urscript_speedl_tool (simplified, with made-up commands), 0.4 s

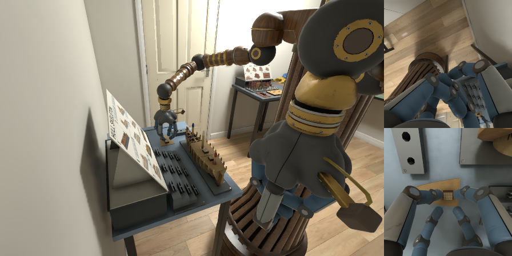R -135 595 957, 1 100 -1, -37 0 -93, 39, tips 0 -29 179, 29 0 179, 0 29 179, -29 0 179. L 161 288 213, 1 100 0, -73 1 -68, 4, tips 0 16 165, -25 0 113, -1 -7 177, 15 0 151. Base. Camera 645, 2 49 87, 100 -4 0

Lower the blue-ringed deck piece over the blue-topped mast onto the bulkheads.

right: speedl(in_tool([0.004, 0.000, 0.044, 0.02, -0.02, 0.00]), a=5)
right: rq_move(205)
right: set_thumb([0.000, 0.000, 0.000])
right: set_index([0.000, 0.000, 0.000])
right: set_middle([0.000, 0.000, 0.000])
right: set_ring([0.000, 0.000, 0.000])
left: speedl(in_tool([0.000, 0.000, 0.000, 0.00, 0.00, 0.00]), a=5)
left: rq_move(251)
left: set_thumb([0.000, 0.000, 0.000])
left: set_index([0.000, 0.000, 0.000])
left: set_middle([0.000, 0.000, 0.000])
left: set_ring([0.000, 0.000, 0.000])
set_base([0.000, 0.000, 0.000])
